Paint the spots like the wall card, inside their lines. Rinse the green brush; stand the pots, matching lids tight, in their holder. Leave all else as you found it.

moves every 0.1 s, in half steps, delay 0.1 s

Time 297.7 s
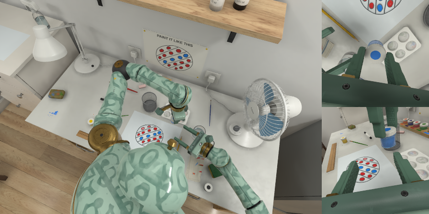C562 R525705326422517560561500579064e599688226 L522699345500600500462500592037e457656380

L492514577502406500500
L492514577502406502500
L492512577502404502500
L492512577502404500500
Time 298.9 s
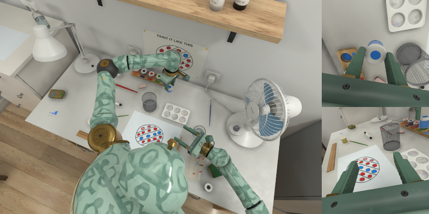C562 R525705325422517560561500579064e599688226 L517707394500600499437499422037e445656379

L492514577502406502500
L492514577504406500500e520492500
L493526569504414500500
L495542559502428500500
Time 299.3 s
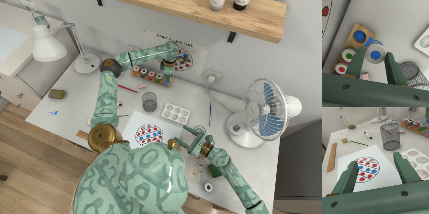C562 R525705325422517560561500579064e598688226 L515711413500600500512500401037e451655380

L497538536502456500500
L499518514502482500500
hold
hold
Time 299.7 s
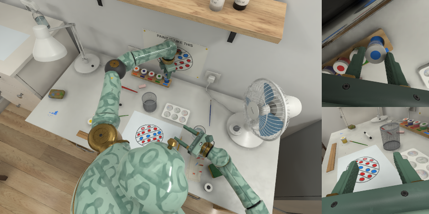C562 R525705326422517560561500579064e599688226 L514718420500600500539500408037e454657380

hold
hold
hold
L500496496
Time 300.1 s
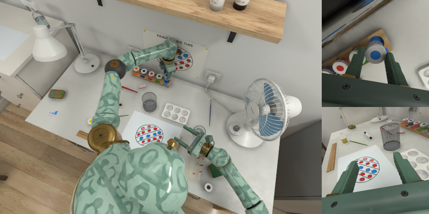C562 R525705325422517560561500580064e598688226 L514718420500600500539500408037e454657380

hold
L500498498
hold
hold
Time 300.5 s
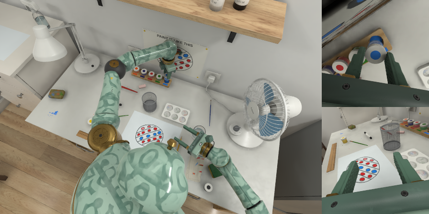C562 R525705325422517560561500580064e598688226 L514717420500600500539500408037e453657380

hold
hold
hold
hold
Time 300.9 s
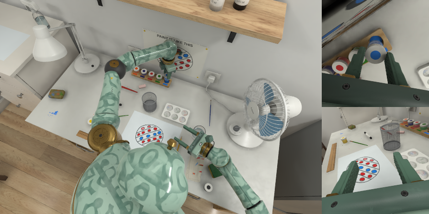C562 R525705325422517560561500580064e598688226 L514718420500600500539500408037e453657380

hold
hold
hold
hold
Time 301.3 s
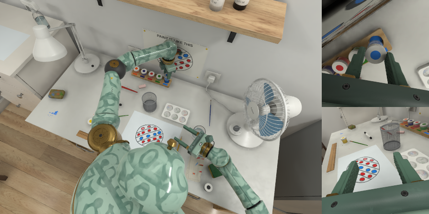C562 R525705325422517560561500580064e598688226 L514718420500600500539500408037e453657380

hold
hold
hold
hold
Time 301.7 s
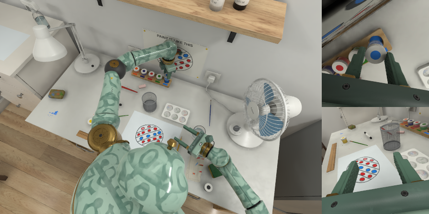C562 R525705325422517560561500580064e598688226 L514718420500600500539500408037e453657380

hold
hold
hold
hold
